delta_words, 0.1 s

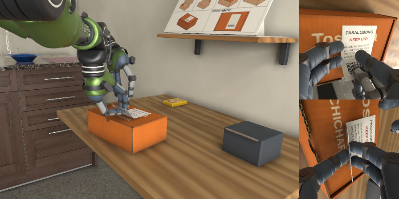R -82 229 728, 46 75 48, 52 -66 54, 0, tips 0 -7 144, 12 7 146, -12 8 146. L -71 200 808, 30 91 -28, 66 -41 -63, 16, tips 0 17 145, 12 -16 146, -12 -16 146. Base. Camera 1135, 1 26 97, 100 -3 0

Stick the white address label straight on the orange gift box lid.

R right 0 open 1t500504498i500497498m500496498 L right 28 down 13 near 33 tipaway 0 open 1t500500500i500500500m500499500 B500500500
